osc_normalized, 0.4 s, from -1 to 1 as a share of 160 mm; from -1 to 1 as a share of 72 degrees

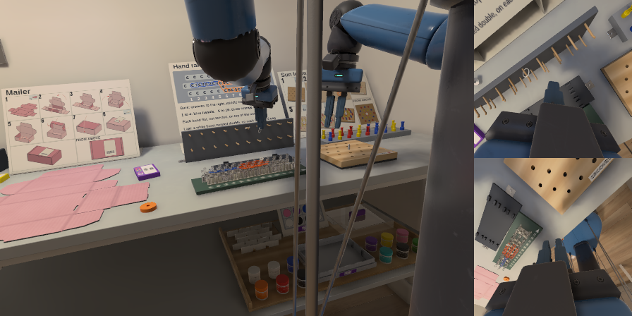R 418 -35 132, 0 12 -99, -39 -91 -11, 12. L 603 124 111, 39 -5 -92, -46 -88 -15, 0. Base. Camera -223 172 250, 96 4 -28, 2 -100 -8

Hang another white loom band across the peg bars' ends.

[0.000, 0.000, 0.000, 0.000, 0.000, 0.000, 0.74, -0.053, 0.033, -0.002, -0.126, 0.011, 0.151, 1.00, 0.000, 0.000, 0.000]
